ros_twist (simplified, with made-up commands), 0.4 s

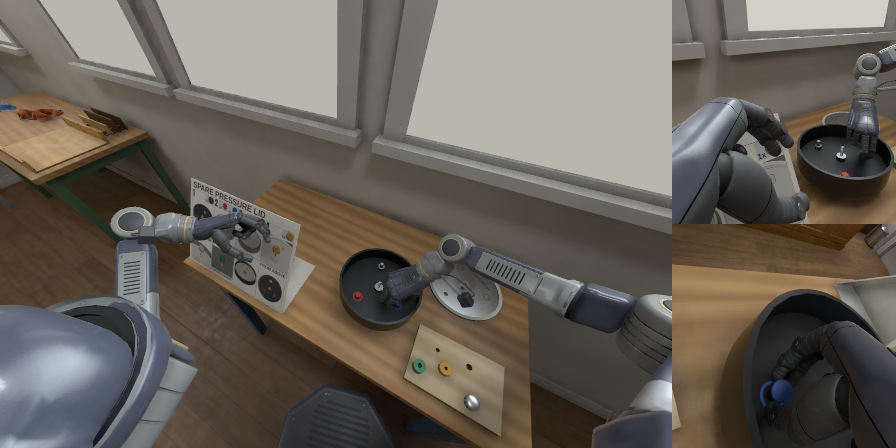R 410 -95 918, 0 0 -100, -44 90 0, 21, tips 15 31 123, 23 66 124, 6 67 124, -10 42 57, -22 41 52. L 377 276 1120, -10 -72 -68, -80 46 -38, 45, tips 15 -17 124, 24 -77 125, 6 -77 125, -10 -40 66, -22 -39 60. Base. Camera 110 19 1557, 65 15 -74, 23 -97 0

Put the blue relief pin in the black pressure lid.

right_twist: {linear: {x: 0.028, y: -0.046, z: 0.136}, angular: {x: 0.02, y: 0.01, z: -0.39}}
right_gripper: {position: 0.043}
right_thumb: {thumb_x: 0.000, thumb_y: -0.012, thumb_z: 0.002}
right_index: {index_x: 0.001, index_y: 0.008, index_z: 0.002}
right_middle: {middle_x: 0.000, middle_y: 0.007, middle_z: 0.001}
right_ring: {ring_x: 0.000, ring_y: -0.001, ring_z: 0.009}
right_little: {little_x: 0.002, little_y: -0.005, little_z: 0.013}
left_twist: {linear: {x: 0.000, y: 0.000, z: 0.000}, angular: {x: 0.00, y: 0.00, z: 0.00}}
left_gripper: {position: 0.045}
left_thumb: {thumb_x: 0.000, thumb_y: 0.000, thumb_z: 0.000}
left_index: {index_x: 0.000, index_y: 0.000, index_z: 0.000}
left_middle: {middle_x: 0.000, middle_y: 0.000, middle_z: 0.000}
left_ring: {ring_x: 0.000, ring_y: 0.000, ring_z: 0.000}
left_little: {little_x: 0.000, little_y: 0.000, little_z: 0.000}
cmd_vel: {linear: {x: 0.000, y: 0.000}, angular: {z: 0.000}}
